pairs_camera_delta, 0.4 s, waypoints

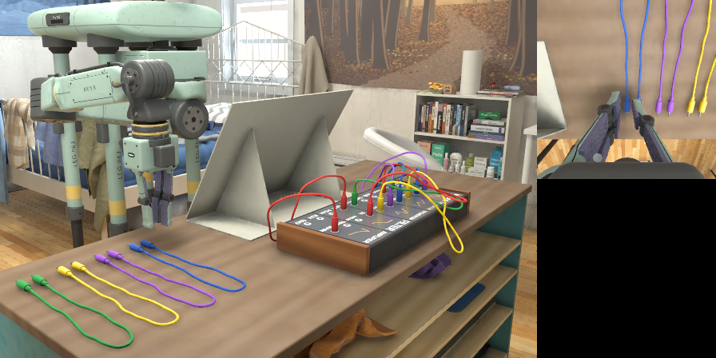R -207 68 968, 0 97 25, -66 19 -73, 18. Base. Camera 368, 0 -97 -24

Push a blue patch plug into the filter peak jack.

position x=-11 y=+43 z=+20 rotation rx=+0.0 ry=-0.5 rz=-0.1 | base forward=+0 left=+0 turn_left=+0.0
